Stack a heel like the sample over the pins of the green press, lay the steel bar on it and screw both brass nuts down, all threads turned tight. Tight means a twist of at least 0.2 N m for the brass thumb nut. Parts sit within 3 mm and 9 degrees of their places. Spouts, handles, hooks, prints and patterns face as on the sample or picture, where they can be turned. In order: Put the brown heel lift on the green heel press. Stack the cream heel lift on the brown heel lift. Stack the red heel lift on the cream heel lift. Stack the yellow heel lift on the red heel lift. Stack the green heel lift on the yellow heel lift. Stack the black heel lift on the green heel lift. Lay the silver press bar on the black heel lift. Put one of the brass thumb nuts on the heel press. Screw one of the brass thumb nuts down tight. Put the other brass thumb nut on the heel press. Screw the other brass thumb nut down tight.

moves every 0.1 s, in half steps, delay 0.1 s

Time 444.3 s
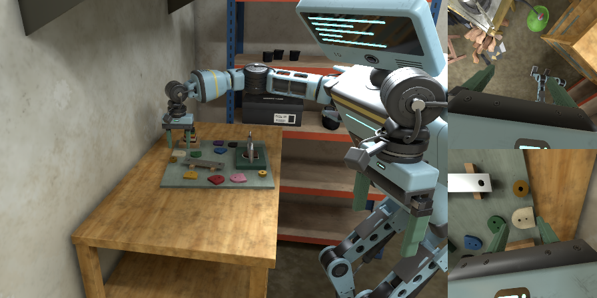C524 R453634556499600500400499507058e526572579 L559587364501600500475500597110e634543350

R498528501
R498534501
R500528500
R500516500
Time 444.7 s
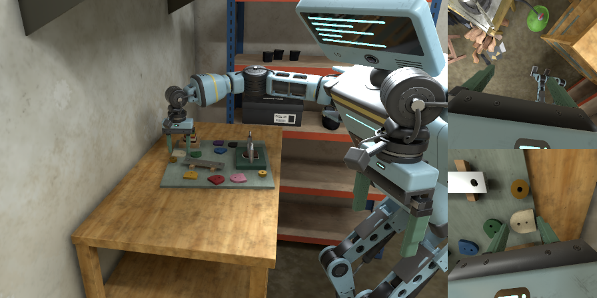C524 R452639556500600500400500507058e525575579 L559587364501600500475500597110e634543350

R500506500
hold
R500500500500500500484
hold
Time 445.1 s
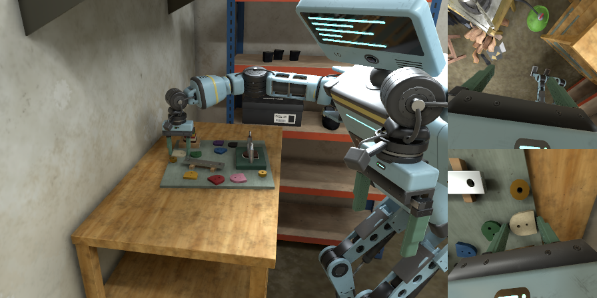C524 R452641556499600500400499507058e525576579 L559587364501600500475500597110e634543350

hold
hold
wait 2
R500486500
R500468500
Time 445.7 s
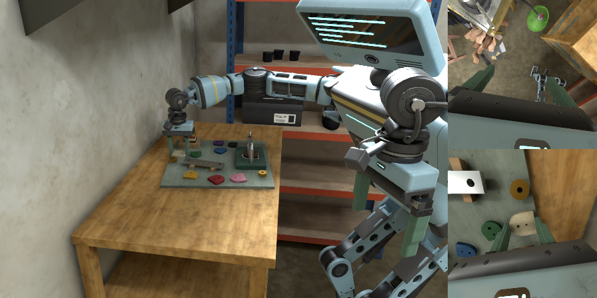C524 R452641556500600500400500507049e525576579 L559587364501600500475500597110e634543350

R502438499500496500500
R506416498500490500500
R518402497500478500500
R529406496500462500500
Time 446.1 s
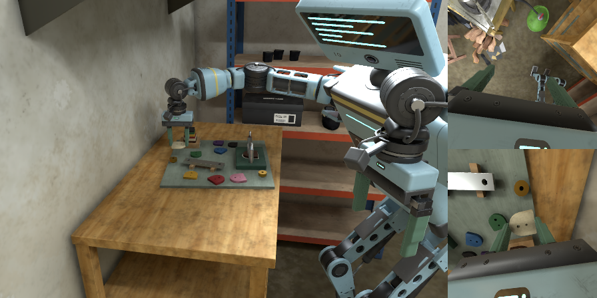C524 R453629555499600500400499504049e526570580 L559587364501600500475500597110e634543350

R544426495500442500500
R554450492500428500500e528472544
R560474490500420500500e529480546
R562490489500416497500
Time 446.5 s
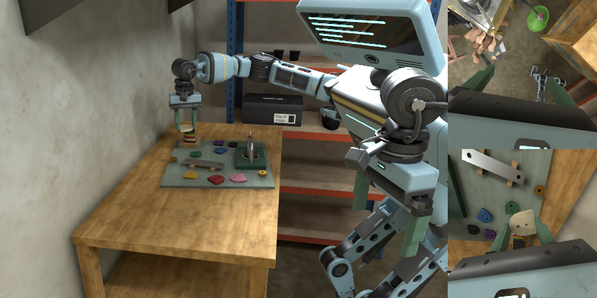C524 R462613554499600500406499465049e531563588 L559588364501600500475500597110e634543350

R563500491500414497500
R563500491500414500500
R563500491500414500500
R564500489499416498500
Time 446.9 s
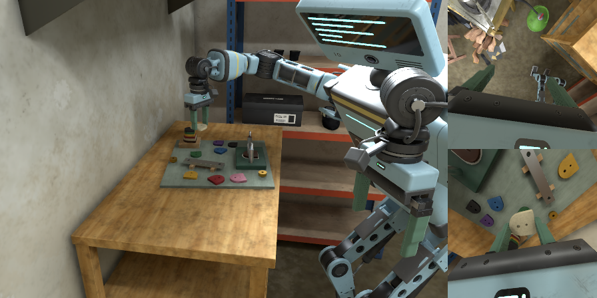C524 R475611552499600500446499416049e538563597 L559587364501600500475500597110e634543350

R562500489500416497500
R562500489502414499500e522504526
R562500489500414500500e525500527
R563500491499416498500
